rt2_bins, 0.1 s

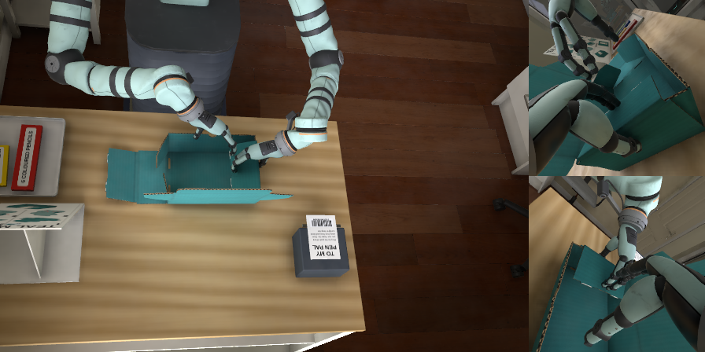R 480 71 123, 14 11 -98, 43 89 16, 81, tips 13 -11 103, 18 87 105, 3 90 105. L 514 164 65, 11 -18 -98, -20 96 -20, 57, tips 13 -6 105, 18 -74 105, 5 -78 106. Base. Camera 1066 -64 1221, -40 21 -89, 7 98 19

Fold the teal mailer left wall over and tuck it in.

0 130 122 129 127 131 114 0 128 128 128 128 128 128 128 128 128 128 128 128 128 128 128 121 128 128 128 128 128 128 128 128 128 128 128 128
